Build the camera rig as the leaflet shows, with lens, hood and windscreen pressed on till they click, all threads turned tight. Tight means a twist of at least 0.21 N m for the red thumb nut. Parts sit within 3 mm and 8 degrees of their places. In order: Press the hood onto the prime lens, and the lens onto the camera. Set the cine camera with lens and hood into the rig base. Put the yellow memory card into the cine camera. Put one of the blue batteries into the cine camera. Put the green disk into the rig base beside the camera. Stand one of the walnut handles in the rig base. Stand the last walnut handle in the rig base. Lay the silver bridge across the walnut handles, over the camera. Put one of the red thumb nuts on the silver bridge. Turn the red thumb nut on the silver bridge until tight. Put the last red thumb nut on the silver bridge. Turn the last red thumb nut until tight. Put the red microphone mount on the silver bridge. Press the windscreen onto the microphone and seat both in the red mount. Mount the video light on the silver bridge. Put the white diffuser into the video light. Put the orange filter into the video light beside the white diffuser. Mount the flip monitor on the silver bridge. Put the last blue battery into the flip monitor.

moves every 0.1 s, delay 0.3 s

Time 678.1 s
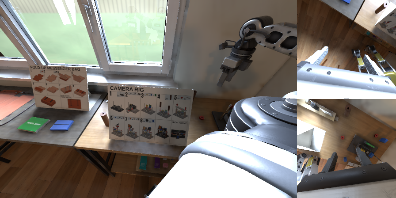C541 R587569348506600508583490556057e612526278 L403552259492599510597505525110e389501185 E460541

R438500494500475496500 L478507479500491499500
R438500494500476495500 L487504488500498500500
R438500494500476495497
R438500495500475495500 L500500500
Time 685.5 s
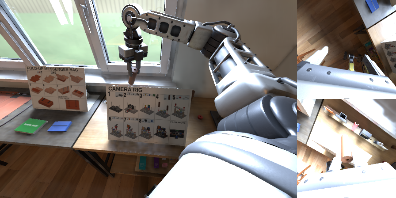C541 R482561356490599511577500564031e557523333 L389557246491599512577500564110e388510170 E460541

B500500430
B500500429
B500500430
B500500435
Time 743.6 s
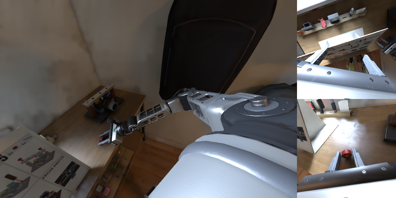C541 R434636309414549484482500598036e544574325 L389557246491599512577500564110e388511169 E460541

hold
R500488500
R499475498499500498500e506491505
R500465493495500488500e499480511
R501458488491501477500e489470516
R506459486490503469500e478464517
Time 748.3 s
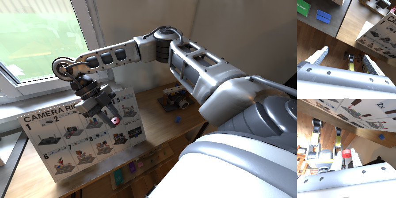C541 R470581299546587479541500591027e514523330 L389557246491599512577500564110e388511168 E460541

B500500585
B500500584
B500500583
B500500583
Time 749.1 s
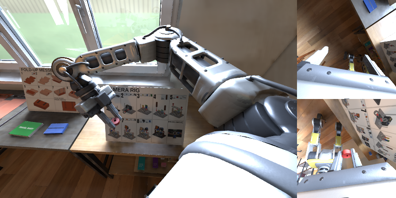C541 R470581299546587479541500591027e514523330 L388557246491599512577500564110e388511168 E460541

B500500574
B500500571
B500500568
B500500565
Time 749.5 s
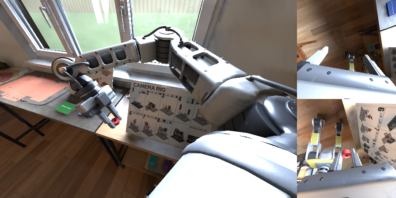C541 R470581299546587479541500591027e514523330 L388557246491599512577500564110e388511168 E460541

B500500562
B500500558
B500500554
B500500549
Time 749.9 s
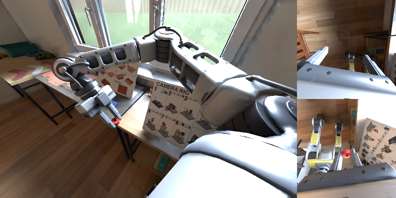C541 R470581299546587479541500591027e514523330 L388557246491599512577500564110e388511168 E460541

B500500545
L500500501 B500500541
R501500501 B500500536
B500500531
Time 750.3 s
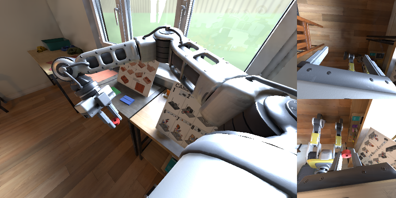C541 R470581299546587479541500591027e514523330 L388557246491599512577500564110e388511168 E460541

B500500526
B500500521
R500499500500501500500 B500500516
L500500501 B500500511
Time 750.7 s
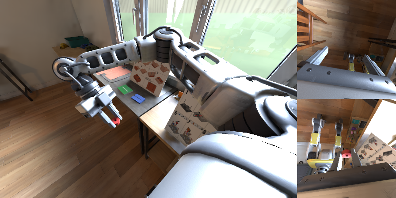C541 R470581299546587479541500591027e513523330 L388557246491599512577500564110e389511167 E460541

B500500506
B497500502
B489500500
R501500499 B477500500
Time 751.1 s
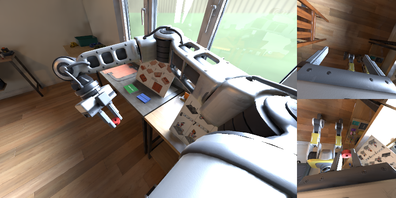C541 R470581299545587479541500591027e514523330 L388557246491599512577500564110e388511168 E460541

B465500500
B455500500
B448500500
B442500500
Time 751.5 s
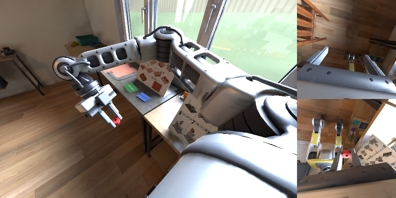C542 R470581299546586479542500591027e515523330 L389557246491599511577500564110e388511168 E460541

B438500500
B436500500
B437500500
B440500500
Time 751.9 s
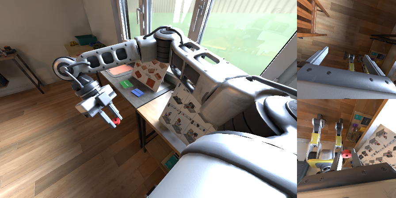C541 R470581299545587479541500591027e516523327 L388557246491599511577500564110e390511166 E460541

B446500500
B453500500
B463500500
B473500500
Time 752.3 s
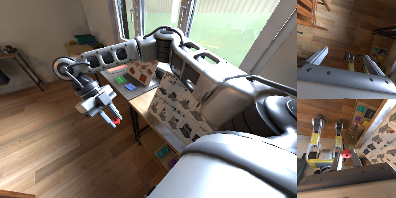C541 R470581299545587479541500591027e514523330 L388557246491599512577500564110e388511169 E460541

B485500500
B495500498
B501500489
B501500476
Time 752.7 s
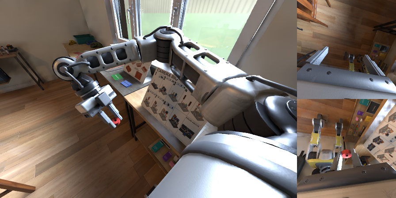C541 R470581299545587479541500591027e514523331 L388557246490599512577500564110e388511169 E460541

R501500501 L501500501 B500500461
B499500449
B499500440
L500500501 B500500434
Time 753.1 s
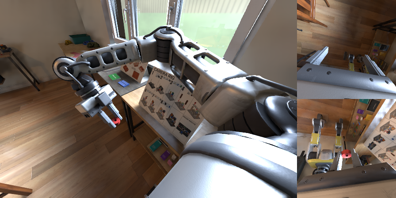C541 R470581299545587479541500591027e516523330 L388557246491599512577500564110e388511170 E460541

B500500430
B500500428
R501500500 B500500430
B500500436
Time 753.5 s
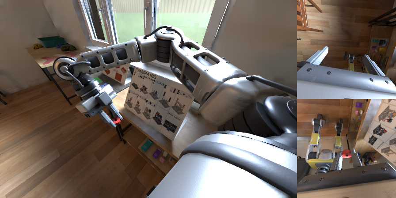C541 R470581299545587479541500591027e514523330 L389557247491599512577500564110e388511169 E460541

L500500500 B500500445
B500500455
R499500499 B500500467
L500500499 B500500481
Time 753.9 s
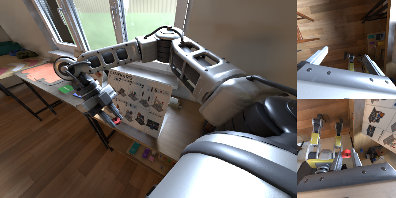C541 R471581299545587479541500591027e515523330 L389557247491599511577500564110e388511169 E460541

hold
L499500498
R499500500
hold
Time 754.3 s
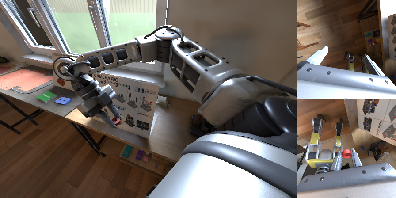C541 R470581299545587479541500591027e514523330 L389557247491599511577500564110e388511169 E460541

hold
R513502503
R528505507
R544508510
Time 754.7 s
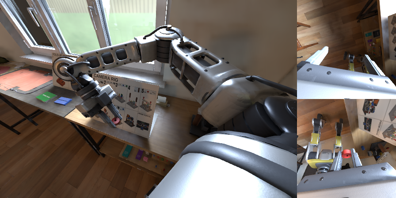C541 R470581299545587479541500591027e514523330 L388557246491599512577500564110e388511168 E460541

R555510512
R561510512
R562510511
R562509509
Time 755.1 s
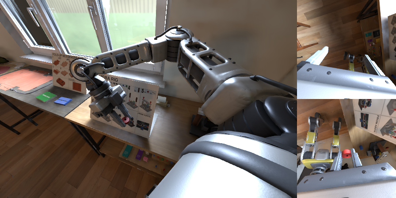C541 R482583302545587479541500591027e525524334 L388557246491599512577500564110e388511168 E460541

R562508508
R563507507
R563506506
R563505504
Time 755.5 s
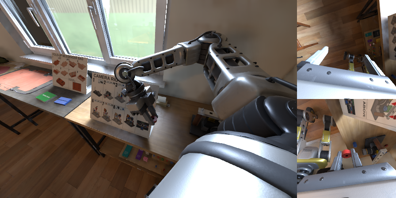C541 R509588307545587479542501591027e553528334 L388557246491599512577500564110e388511168 E460541

R563504503
R564504503500500499500
R563505502
R563504502e543505435
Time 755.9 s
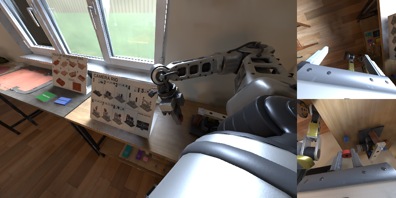C541 R536591309545587479542501591027e583534322 L388557246491599512577500564110e388511168 E460541

R564504502500500499500e534487434 Le500500500
R565504502e524471438
R565503503e514460445
R565503504e505458455
